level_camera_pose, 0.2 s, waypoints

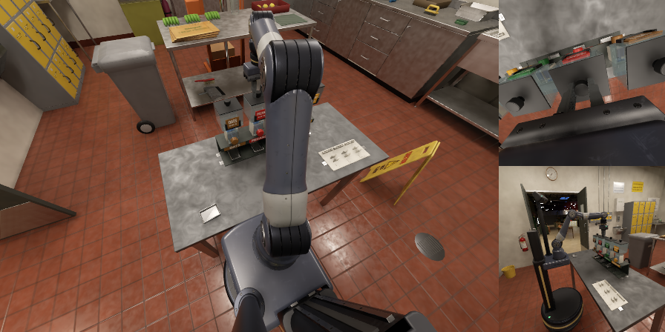R 36 408 637, -1 100 0, -91 -1 -41, 25. Base. Head -24 56. Camera 751, 0 83 56, 100 0 0
R509602409499600500409499459025 B500500500 E500500

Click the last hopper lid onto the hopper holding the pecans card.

R509605409500600500409499459017
